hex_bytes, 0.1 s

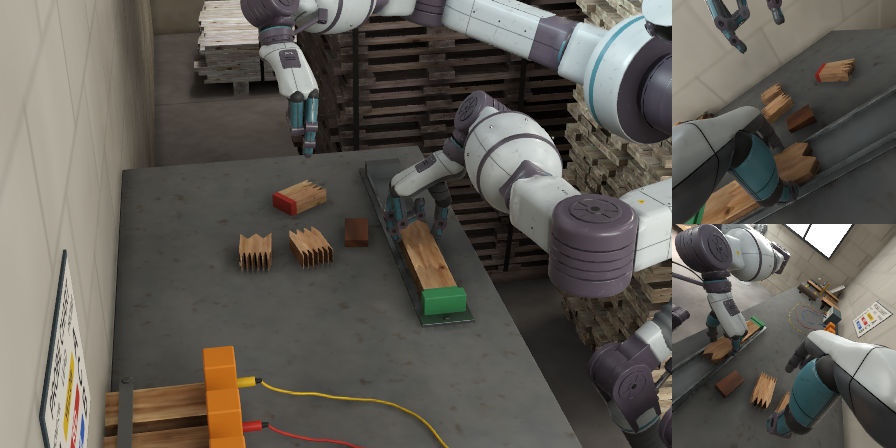R -78 778 1766, 0 100 0, 27 0 -96, 53, tips 21 8 153, 21 108 155, 9 54 93. L 130 945 1701, 0 100 0, 99 0 15, 33, tips 22 -21 153, 22 -93 155, 9 -55 80. Base. Camera 985, -1 48 88, 100 2 0

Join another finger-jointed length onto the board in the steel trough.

8008008008008008008EF8008008008008008008008008007FF7FA800800800800DA4800800800800800800800800800800800800
